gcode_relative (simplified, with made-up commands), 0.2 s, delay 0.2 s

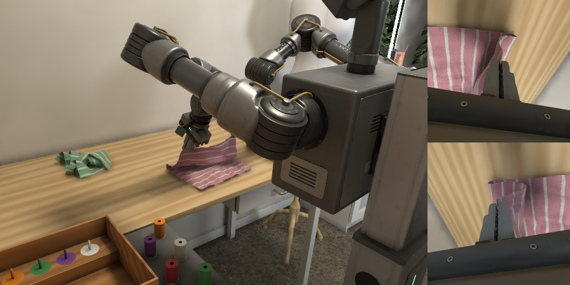R 551 -113 900, 48 -3 -88, -88 -1 -48, 2. L 549 117 900, 49 -3 -87, 87 1 49, 3. Base. Camera -348 790 1392, 69 -61 -39, -65 -76 4

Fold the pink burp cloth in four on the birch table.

T1 G91 G1 X-15.1 Y0.0 Z-18.1 A0.1 B-0.6 C-0.1 S0.0
T2 G91 G1 X-14.6 Y-0.2 Z-17.6 A0.0 B0.0 C0.0 S5.2
